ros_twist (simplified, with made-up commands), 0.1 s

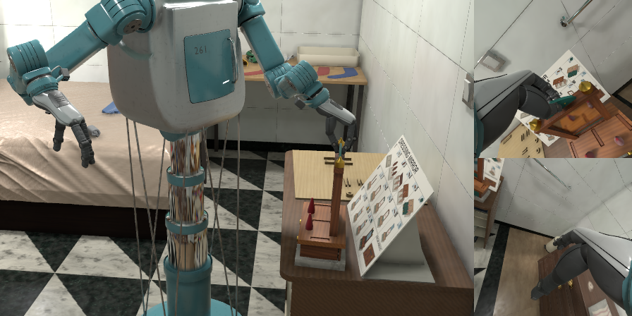R 188 -541 395, 0 1 -100, 100 -1 0, 96, tips 15 -12 123, 21 106 124, 4 106 125. L 517 73 310, 8 1 -100, -86 -50 -8, 0, tips 15 -39 124, 24 -52 125, 5 -53 124. Base. Camera 1154 -1170 832, -58 72 -38, 78 63 1

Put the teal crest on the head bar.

right_twist: {linear: {x: 0.000, y: 0.000, z: 0.000}, angular: {x: 0.00, y: 0.00, z: 0.00}}
right_gripper: {position: 0.096}
right_thumb: {thumb_x: 0.000, thumb_y: 0.000, thumb_z: 0.000}
right_index: {index_x: 0.000, index_y: 0.000, index_z: 0.000}
right_middle: {middle_x: 0.000, middle_y: 0.000, middle_z: 0.000}
left_twist: {linear: {x: 0.003, y: 0.003, z: -0.026}, angular: {x: 0.00, y: 0.00, z: 0.00}}
left_gripper: {position: 0.000}
left_thumb: {thumb_x: -0.007, thumb_y: -0.007, thumb_z: -0.010}
left_index: {index_x: 0.005, index_y: -0.021, index_z: 0.015}
left_middle: {middle_x: 0.000, middle_y: 0.000, middle_z: 0.000}
cmd_vel: {linear: {x: 0.000, y: 0.000}, angular: {z: 0.00}}
